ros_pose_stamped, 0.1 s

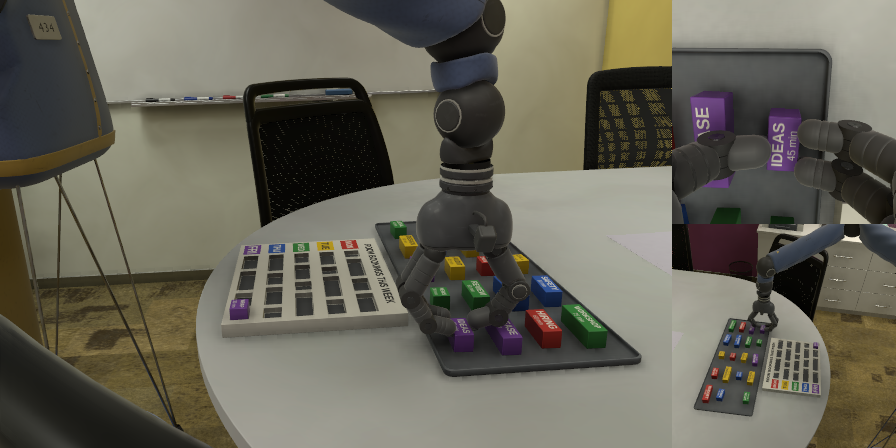R 817 -438 26, 0 0 -100, -100 -5 0, 17, tips 0 -21 158, 15 19 160, -15 19 160. Base. Camera 691 -1073 359, -4 96 -29, 100 3 -3
pose: {position: {x: 0.8169, y: -0.4377, z: 0.0262}, orientation: {x: 0.724, y: -0.690, z: -0.002, w: 0.000}}
gripper: {position: 0.0171}
thumb: {thumb_x: 0.0000, thumb_y: -0.0208, thumb_z: 0.1581}
index: {index_x: 0.0152, index_y: 0.0187, index_z: 0.1596}
middle: {middle_x: -0.0152, middle_y: 0.0188, middle_z: 0.1599}
base: {forward: 0.0000, left: 0.0000, turn_left: 0.000}

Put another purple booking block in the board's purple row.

pose: {position: {x: 0.8166, y: -0.4373, z: 0.0294}, orientation: {x: 0.724, y: -0.689, z: -0.002, w: 0.001}}
gripper: {position: 0.0021}
thumb: {thumb_x: 0.0000, thumb_y: -0.0181, thumb_z: 0.1573}
index: {index_x: 0.0152, index_y: 0.0165, index_z: 0.1588}
middle: {middle_x: -0.0152, middle_y: 0.0165, middle_z: 0.1591}
